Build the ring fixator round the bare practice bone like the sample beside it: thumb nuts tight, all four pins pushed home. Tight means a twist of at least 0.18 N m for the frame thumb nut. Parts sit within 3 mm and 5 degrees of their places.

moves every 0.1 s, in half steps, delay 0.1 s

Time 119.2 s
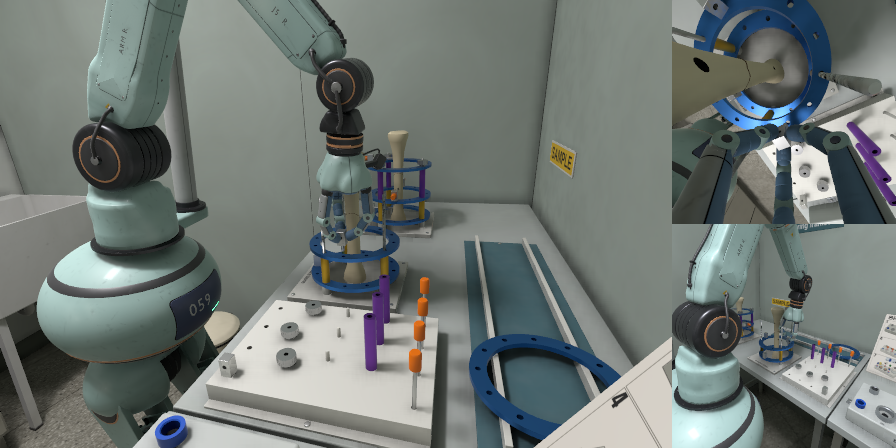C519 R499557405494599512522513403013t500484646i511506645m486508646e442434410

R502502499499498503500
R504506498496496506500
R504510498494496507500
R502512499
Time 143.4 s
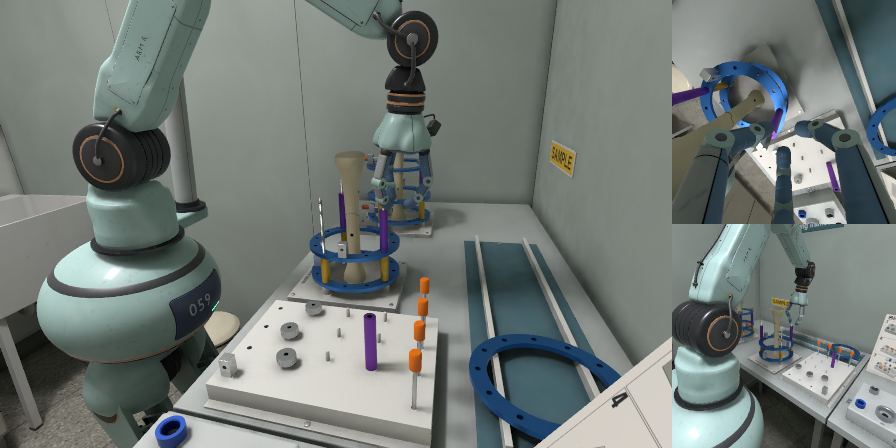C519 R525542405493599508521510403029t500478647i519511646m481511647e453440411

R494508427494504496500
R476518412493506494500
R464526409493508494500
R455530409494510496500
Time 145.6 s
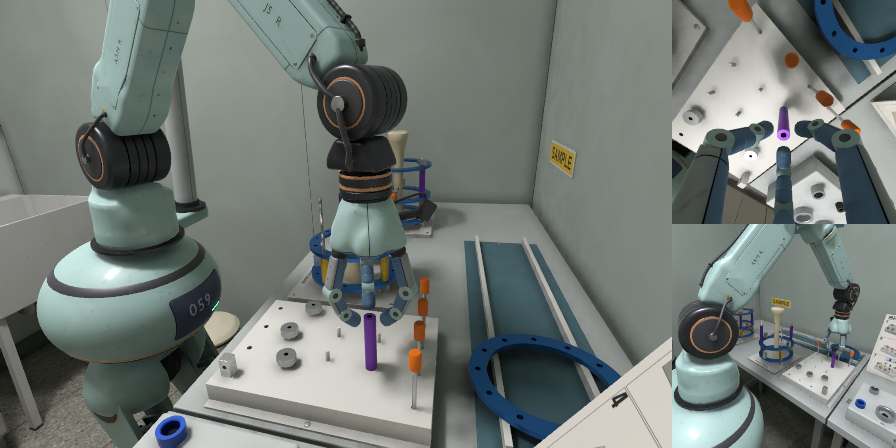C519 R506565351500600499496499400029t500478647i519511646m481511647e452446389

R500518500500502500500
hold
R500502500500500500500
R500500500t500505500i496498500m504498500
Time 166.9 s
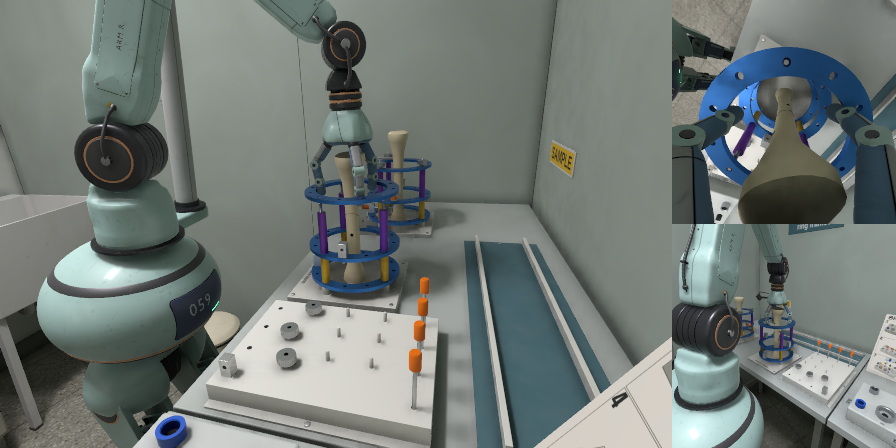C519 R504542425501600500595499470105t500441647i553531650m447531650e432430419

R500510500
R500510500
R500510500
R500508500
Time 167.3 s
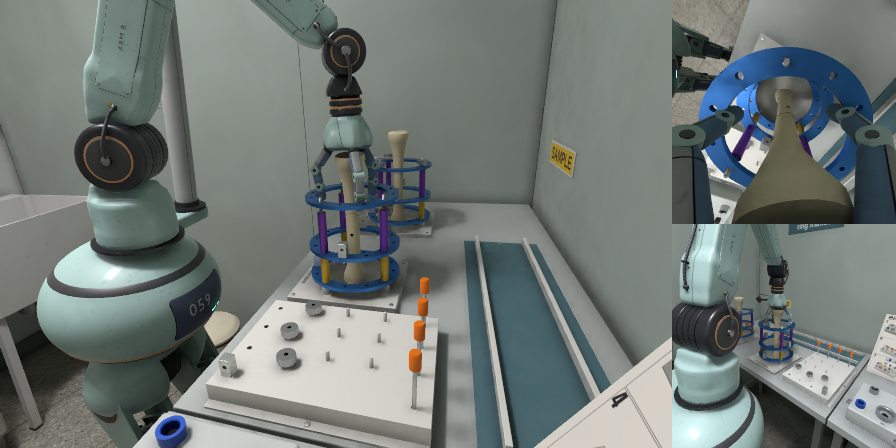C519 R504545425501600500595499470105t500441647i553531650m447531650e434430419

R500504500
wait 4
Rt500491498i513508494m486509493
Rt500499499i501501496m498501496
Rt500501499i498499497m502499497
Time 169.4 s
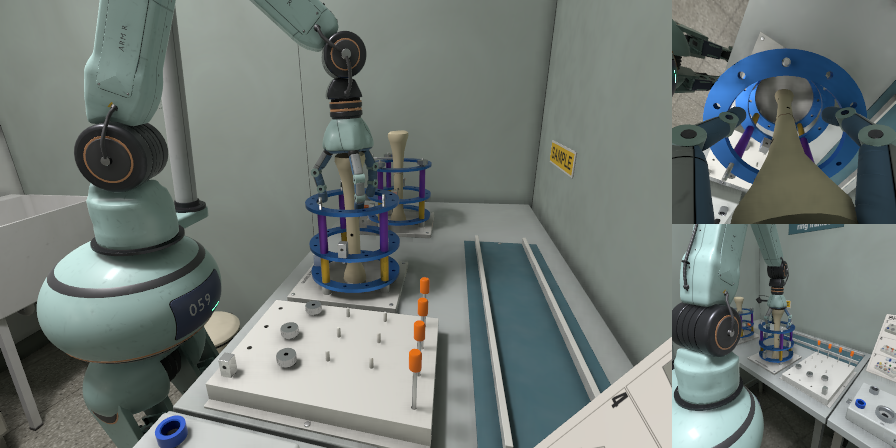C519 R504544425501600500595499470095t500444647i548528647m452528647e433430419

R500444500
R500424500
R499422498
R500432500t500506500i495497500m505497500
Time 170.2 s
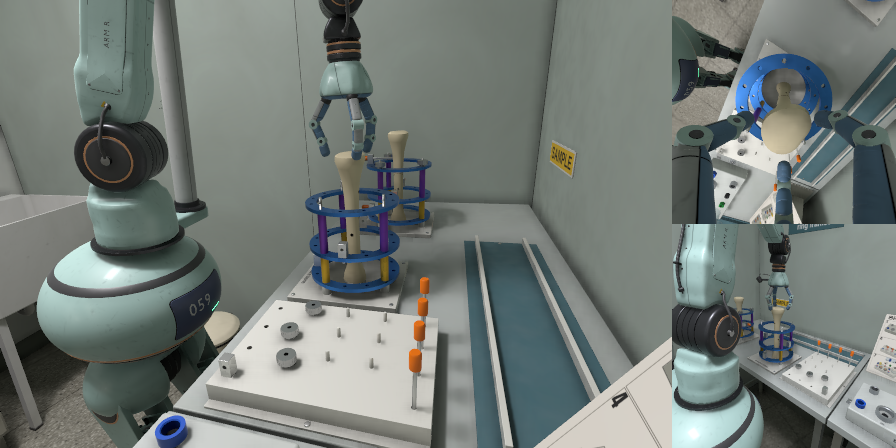C519 R505520422502600500595499470072t500456647i538522647m462522647e423427418

R511504429t500512500i489494500m511494500
R509524412m507496500
R502544411t500509497i489494496m512493496
R496556416498500501500t500504500i496498500m504497500
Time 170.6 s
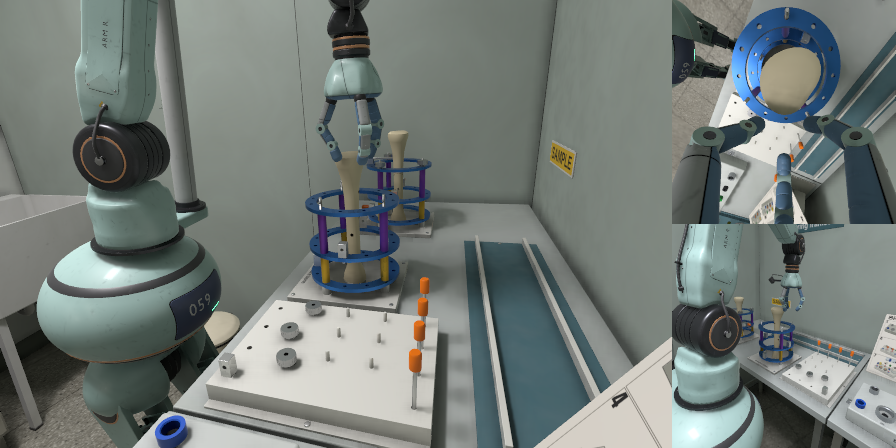C519 R507525405501600500595499470046t500469646i527515646m473516646e427428415

R487566420t500510497i488493496m512493496
R479574428t500500501i501501501m499501501
R469578439t500498501i502501501
R461582450m495503502
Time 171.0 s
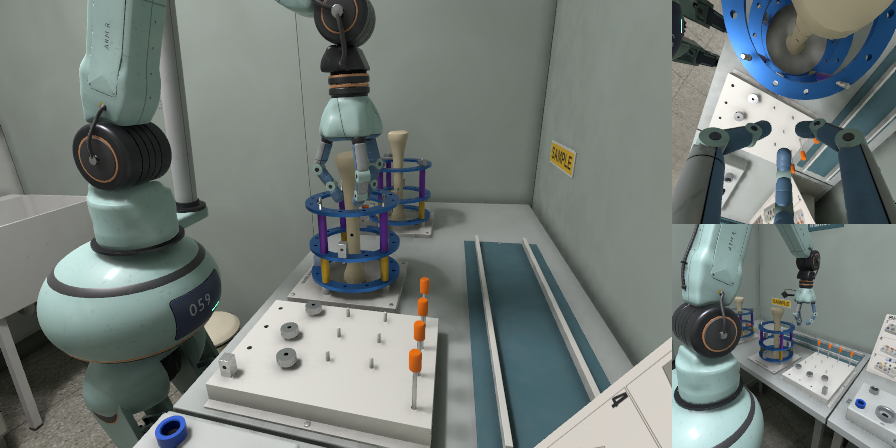C519 R502540389501600500595499470037t500473646i523513645m477513645e433430410

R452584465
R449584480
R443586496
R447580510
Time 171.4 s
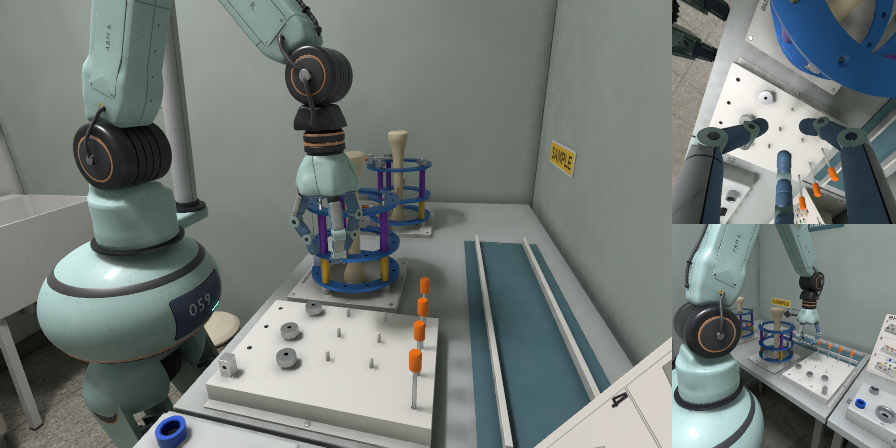C519 R491559384501600500595499470041t500471647i525514646m475515646e437432406

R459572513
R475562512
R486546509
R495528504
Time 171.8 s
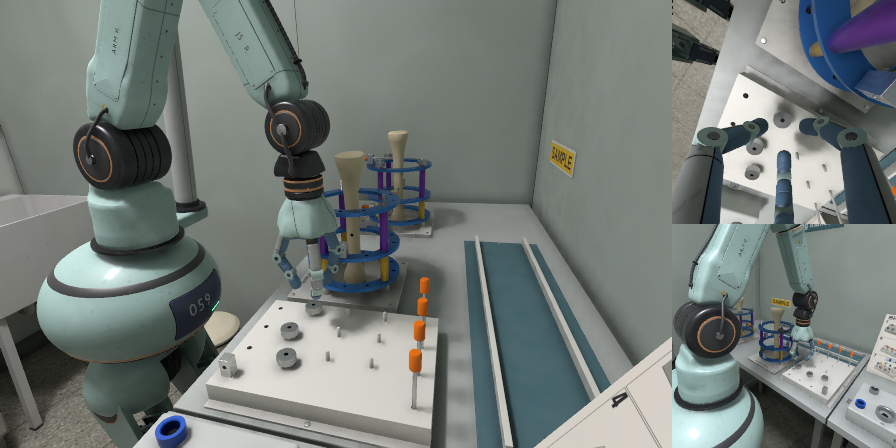C519 R485573386501600500595499470041t500471647i525514646m475515646e443436404

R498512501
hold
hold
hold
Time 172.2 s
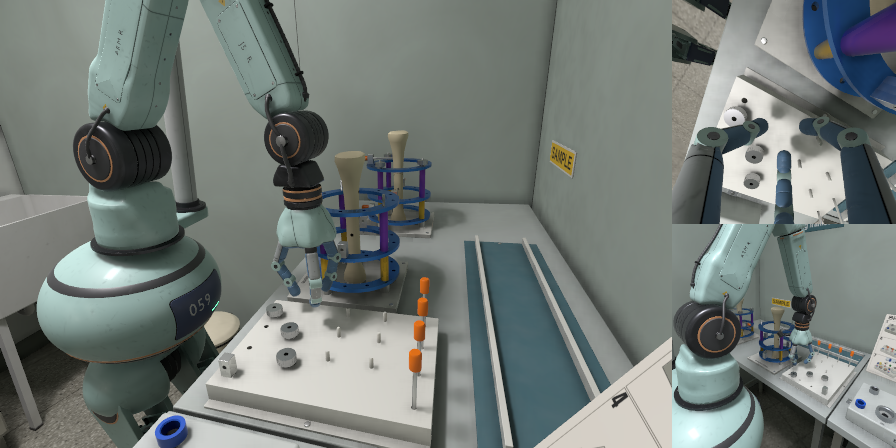C519 R485574387501600499595499470041t500471647i525514646m475515646e444436403

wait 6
R491500500
R478500500
R460500499
R446500499
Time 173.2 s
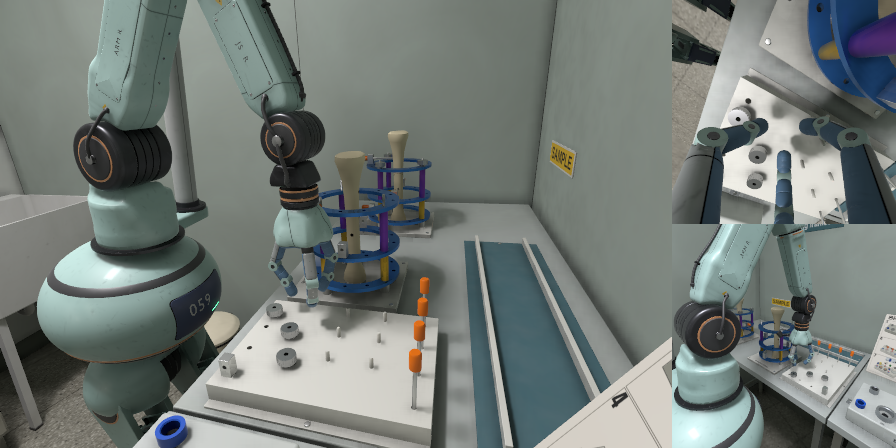C519 R483574386501600500595499470041t500471647i525514646m475515646e443436403

R443500501501500502500
R449500500
R466500498
R479500499
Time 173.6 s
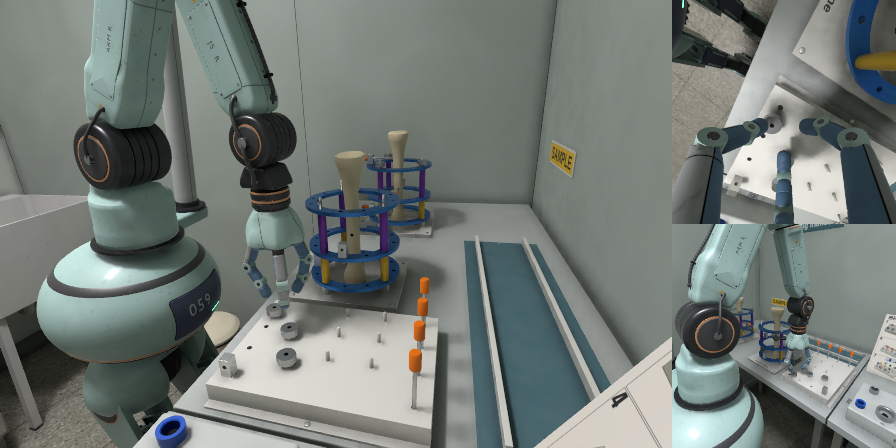C519 R471574386501600500595499470041t500471647i525514646m475515646e438433403

R491500500
hold
hold
R500500500
hold
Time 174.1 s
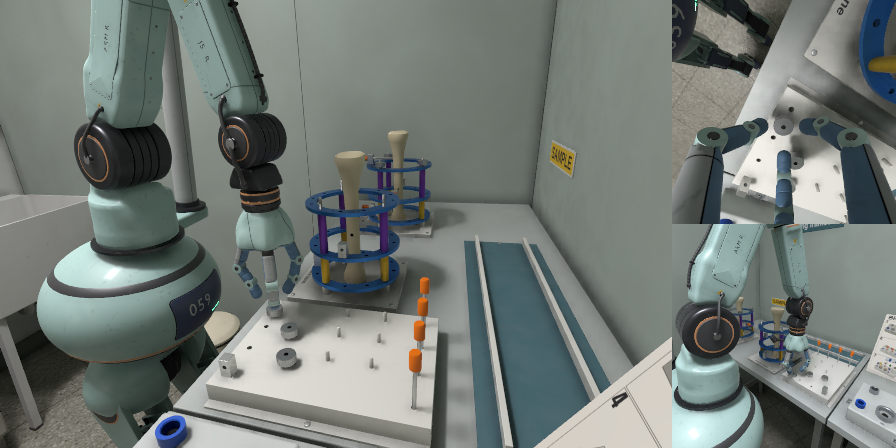C519 R468575386500600500595500470041t500471647i525514646m475515646e437433403

hold
R500508500
R500516500
R500524500
R500530500
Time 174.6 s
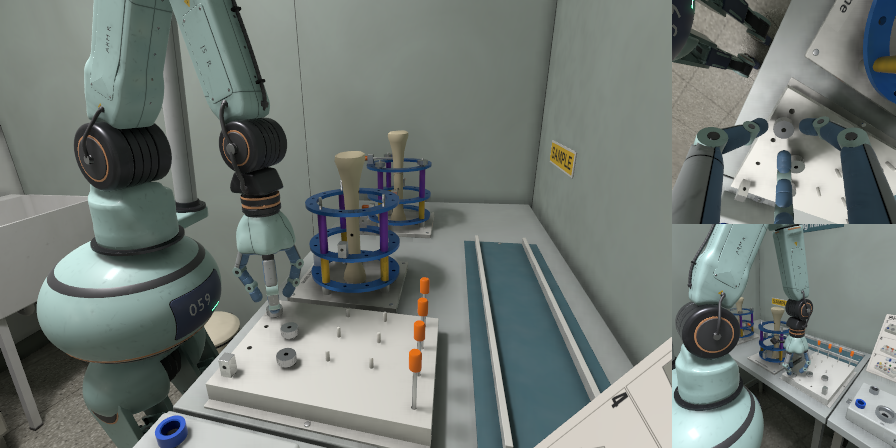C519 R468578386500600500595500470041t500471647i525514646m475515646e440435402

R500524500
R500516500
hold
hold
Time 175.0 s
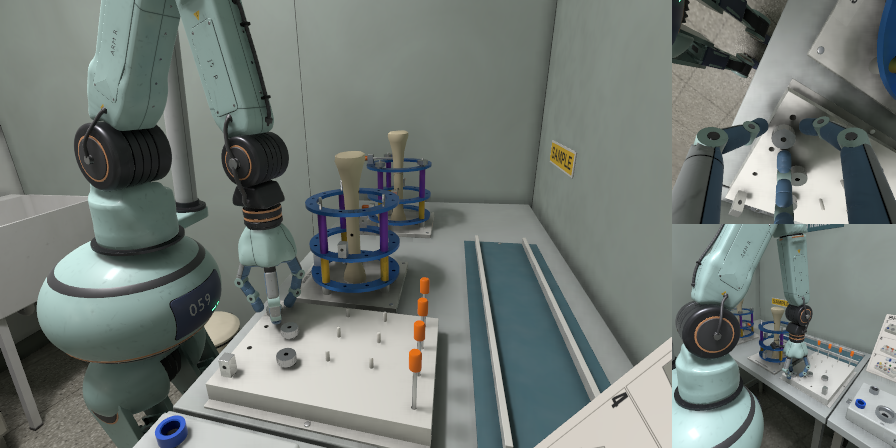C519 R468582386500600500595500470041t500471647i525514646m475515646e443437400

hold
Rt500510500i491495500m509495500
Rt500504499i496498499m504498499
Rt500504500i497498500m503498500
Rt500505500i496498500m504498500
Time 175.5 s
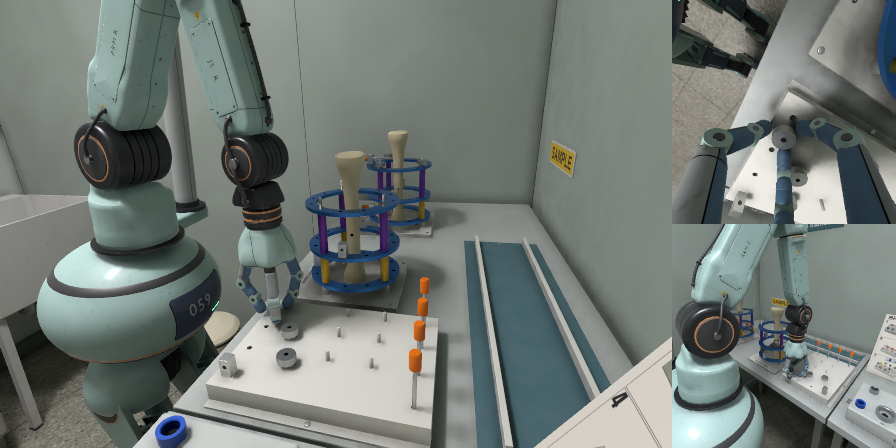C519 R468581386500600500595500470030t500477647i520512646m480512646e443437400

Rt500504501i497498501m503498501
Rt500504500i496498500m504498500
Rt500504498i496498498m504497498
Rt500508497i491495496m509495496
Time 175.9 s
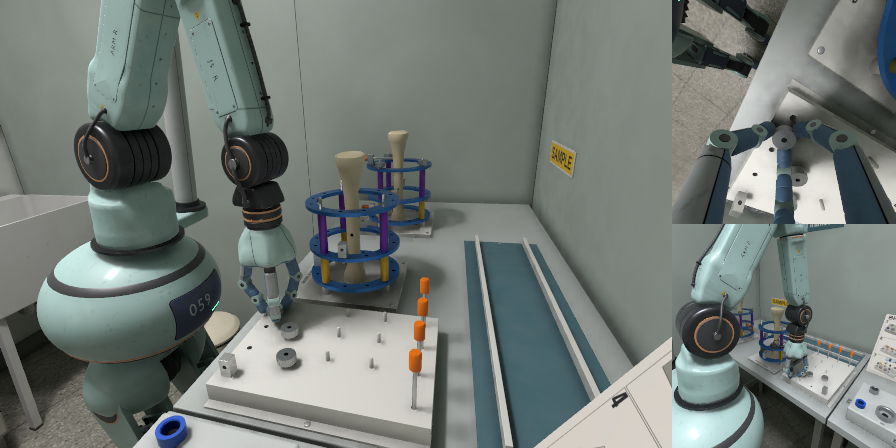C519 R468581386500600500595500470024t500480647i517510647m482510647e443437400

Rt500509496i489494494m511493494
Rt500509496i489493494m511493494
Ri490494495
Rm510494495
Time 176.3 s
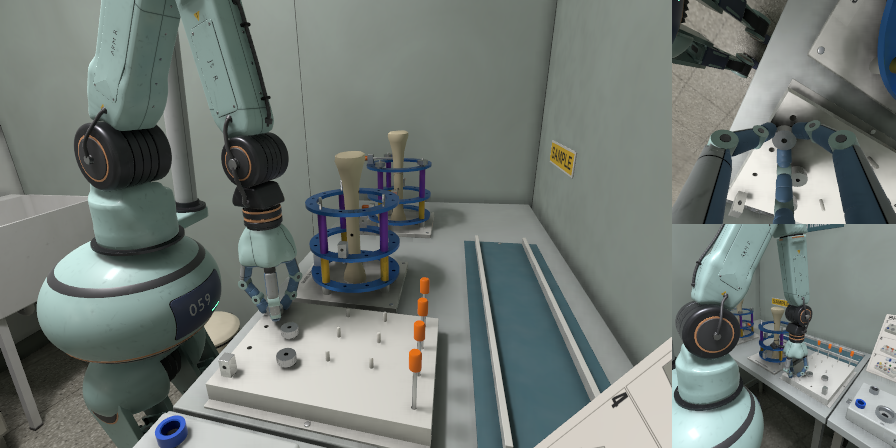C519 R468581386500600500595500470021t500482646i516509646m483510646e443437400

Rm511494495
R500492500i489494495
R500480500500502500500
R501456506500506500500
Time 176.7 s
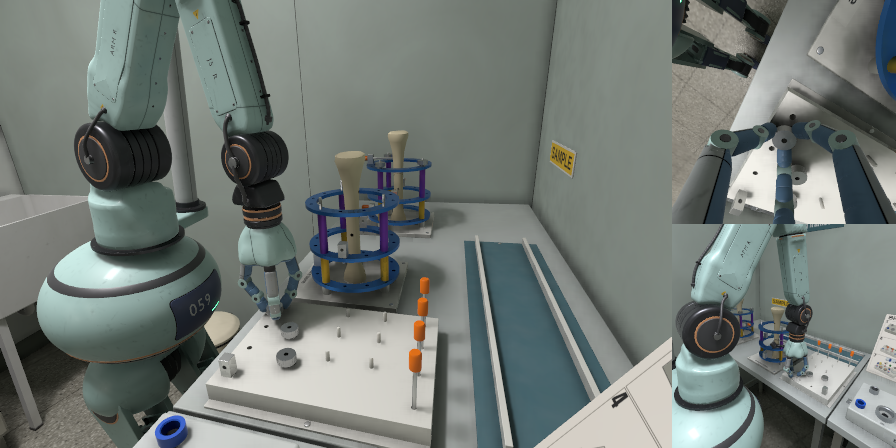C519 R468579386500600500595500470021t500482646i516510646m484510646e441436401

R501430517500514500500
R505414533500520500500
R507412548500524500500
R512414558500526500500
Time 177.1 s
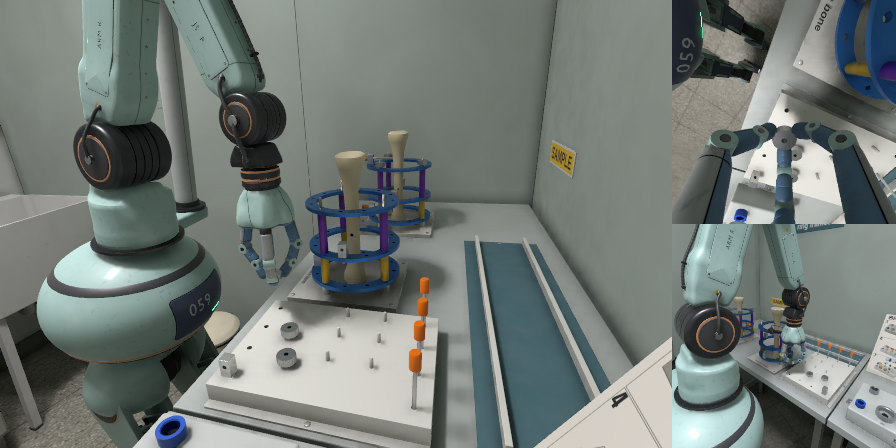C519 R469562393501600499590499457021t500482646i516510646m484510646e424427411

R514418567500526500500
R515428575503528501500
R517434583503530501500
R523444586503530501500
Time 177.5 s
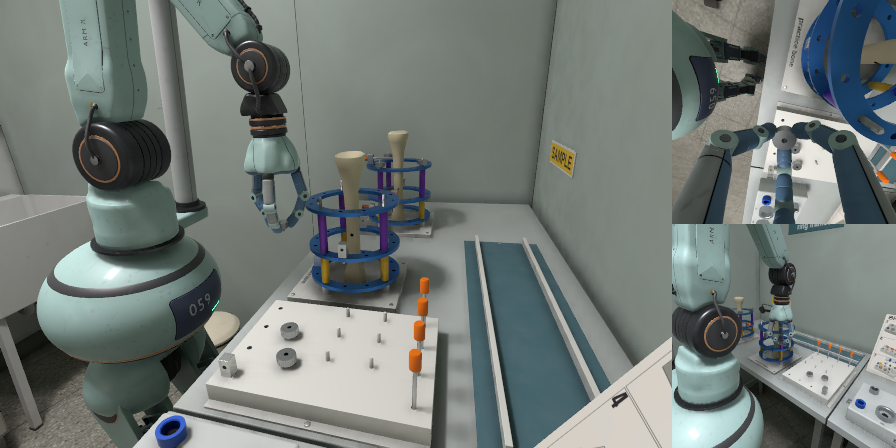C519 R472547406501600499581499441021t500482646i516510646m484510646e412425417

R528452588503530501500
R537460593503532501500
R546470593502534499500
R558482585502534499500
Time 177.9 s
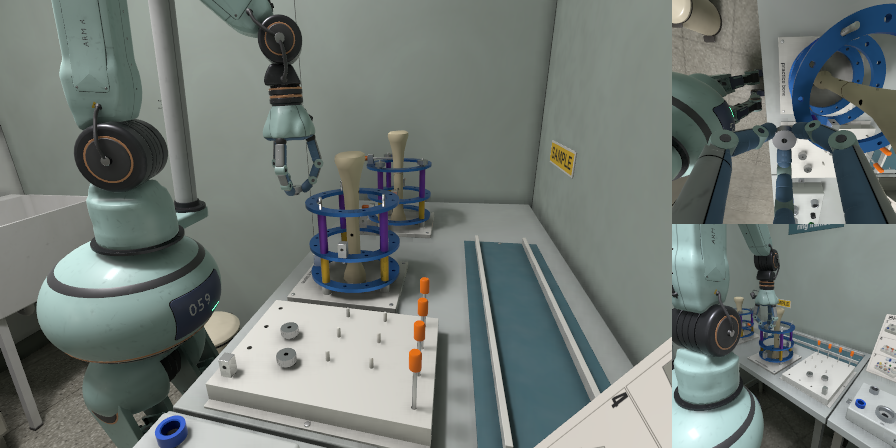C519 R480537428501600499562499422021t500482646i516510646m484510646e409424418

R571490579503534501500
R575496564503532501500
R571500546502528499500
R556502529502522499500
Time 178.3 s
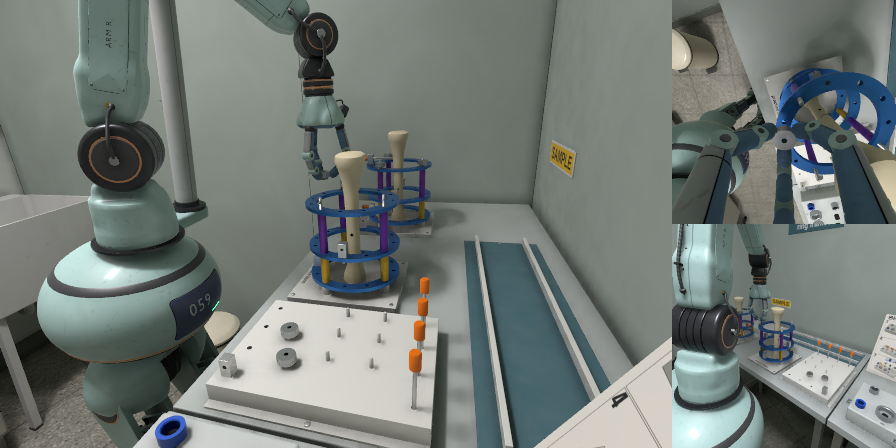C519 R495535442500600500542500409021t500482646i516510646m484510646e423427422

R538502515502514499500
R521500508501508497500
hold
hold
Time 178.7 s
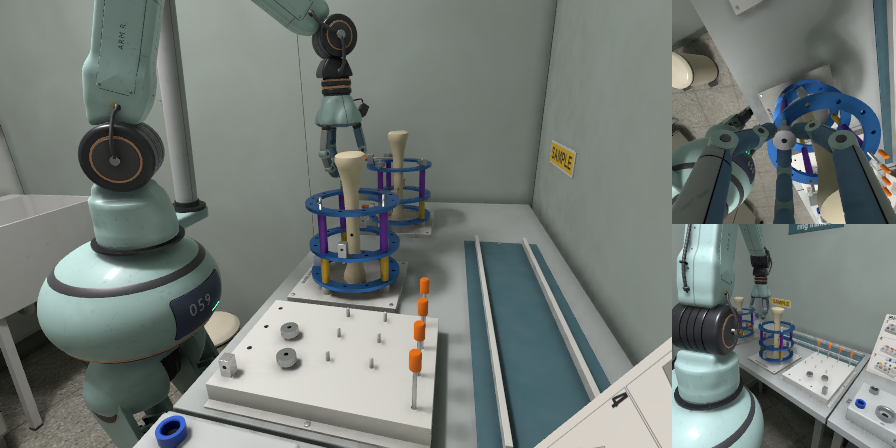C519 R500535445501600500535500406021t500482646i516510646m484510646e428428423

R500500500
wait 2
R500502500
R500506500
R500510500
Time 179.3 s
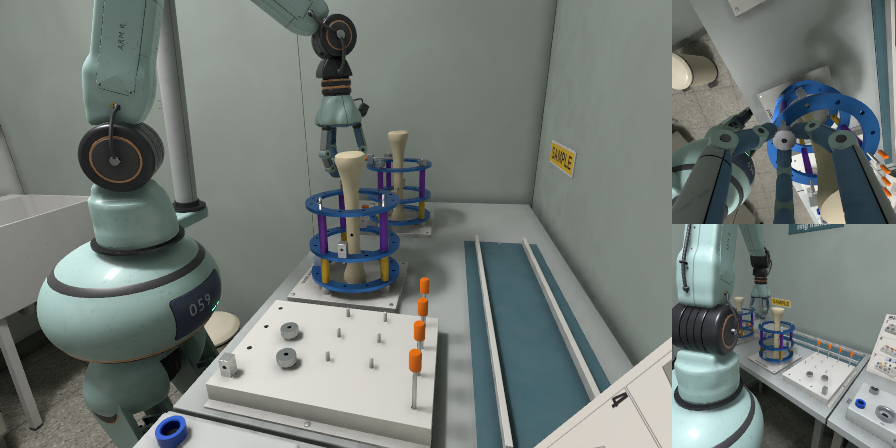C519 R500535445501600500535500406021t500482646i516510646m484510646e428428423

R500512500
R500512500
R500510500
R500510500
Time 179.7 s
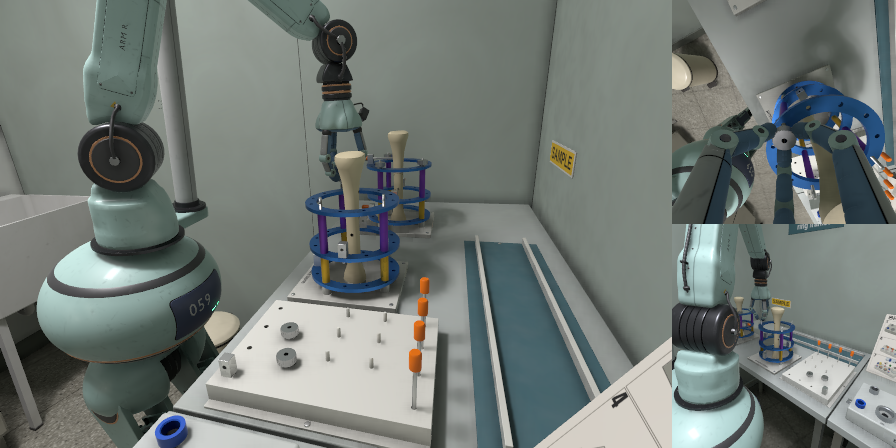C519 R500538445501600500535500406021t500482646i516510646m484510646e430429424

R500512500
R500512500
R500512500
R500510500
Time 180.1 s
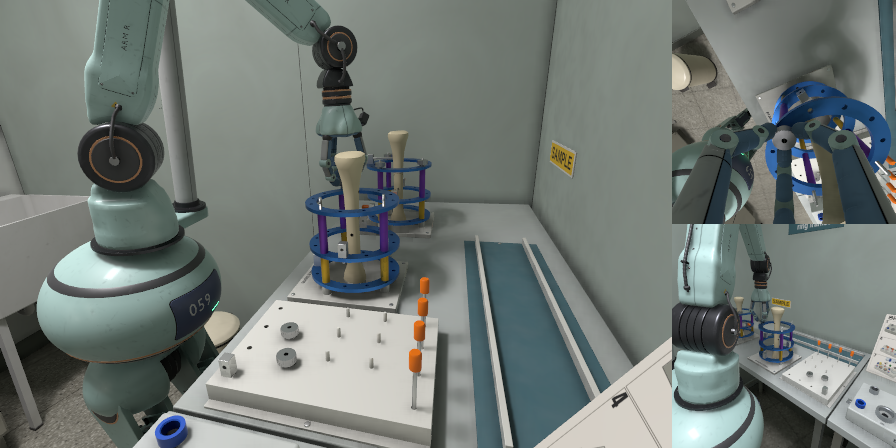C519 R500540445501600500535500406021t500482646i516510646m484510646e431429424

R500508500
hold
hold
R500502500500514500500
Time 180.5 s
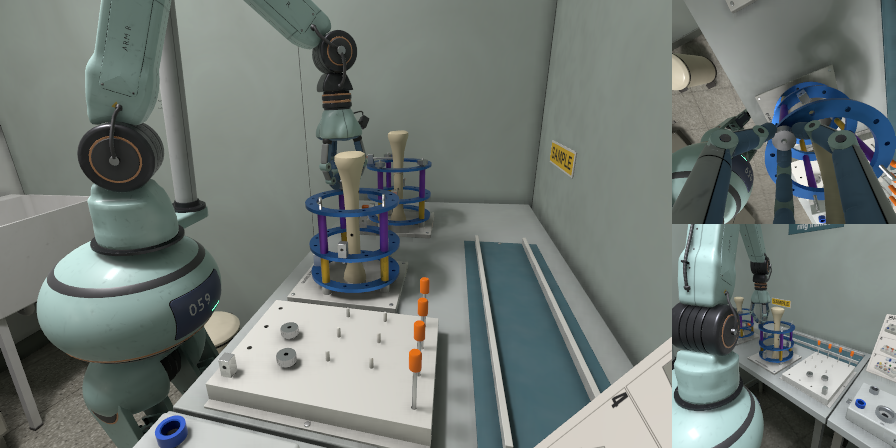C519 R500542445501600500535500406021t500482646i516509646m484510646e431429424

R498502501501528502500t500506497i492495496m508495496
R494502501501522502500t500502499i497498499m503498499
R488502503t500499500i500501500m499500500
R483502506t500497500i502502500m496501500
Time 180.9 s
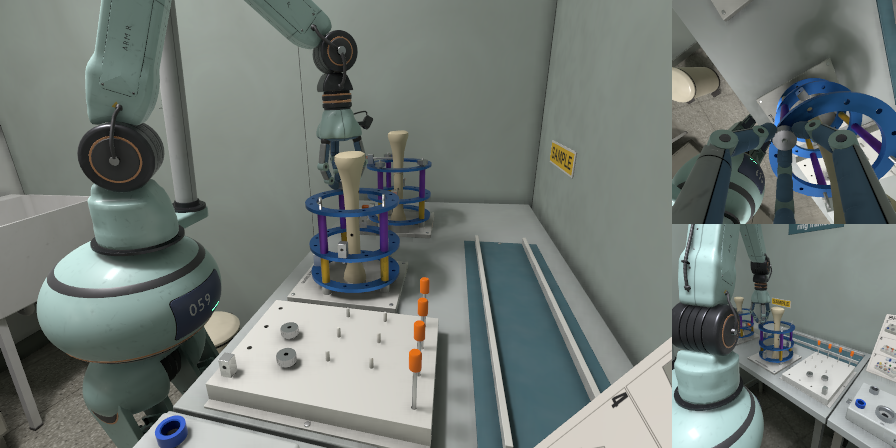C519 R500542445501600501522501402022t500482646i518510646m484511646e431429424

R478502506498500501500t500494500i502502499m494502500
R478502506t500489501i505504499m490505501
R478502504t500490500i503503498
R477502493t500493500
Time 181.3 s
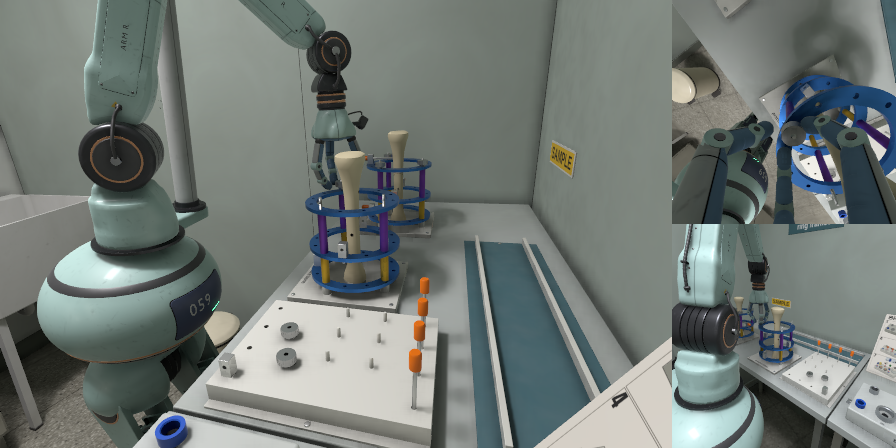C519 R496542446501600500522500402042t500474646i530517648m477514646e428428424

R477502484t500497500
R473502486i491498498
R470500497i489496498
R468500513i488493498
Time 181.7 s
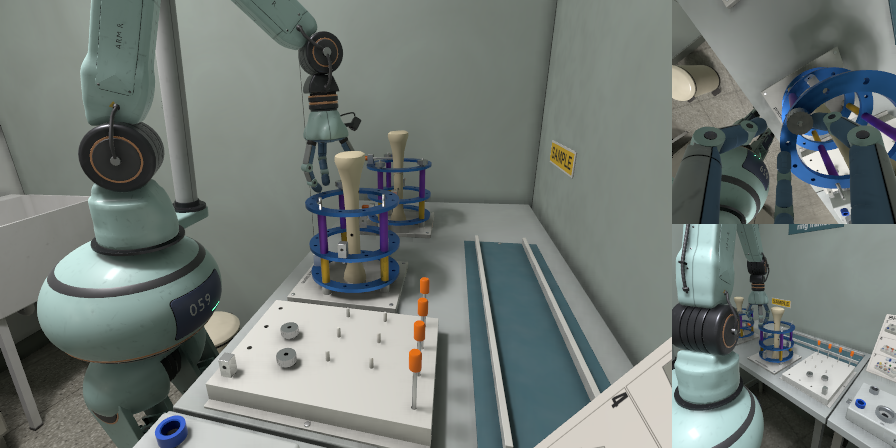C519 R492542444501600500522500402052t500469646i535521647m474515647e425427423

R472500524i489491498
R489500534i491491498
R506500537i496493499
R527502529i501495500
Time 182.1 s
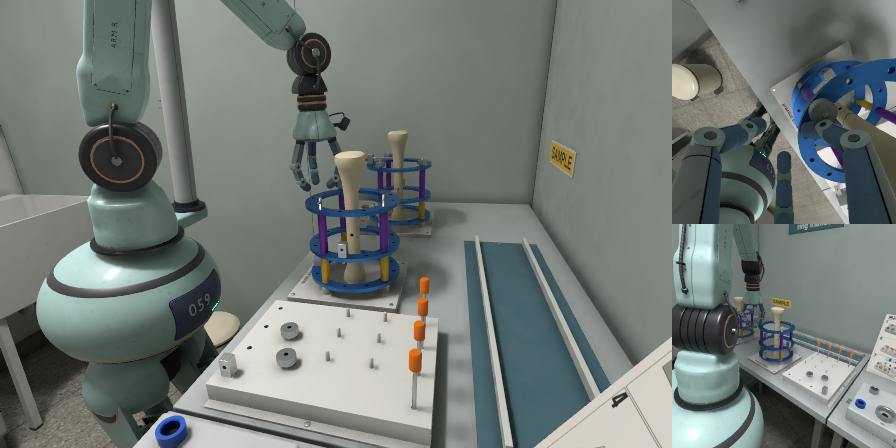C519 R488542449501600500522500402042t500469646i519516644m474516647e424427423

R541502516i505497501
R543502497i508499502
R537504480i509502503
R511502473i507503502
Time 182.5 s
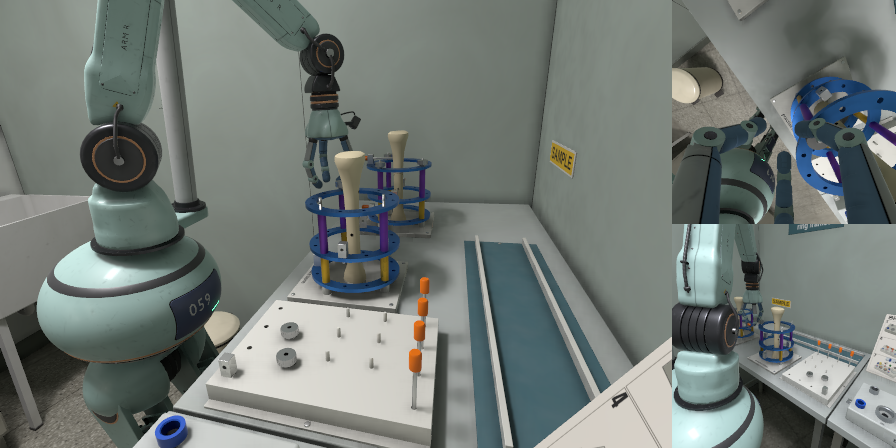C519 R496542451500600500522500402042t500469646i523510645m474516647e430429425

R487500473i505505502
R478498473i502504501
R477500475i496507501
R474502482i490506500
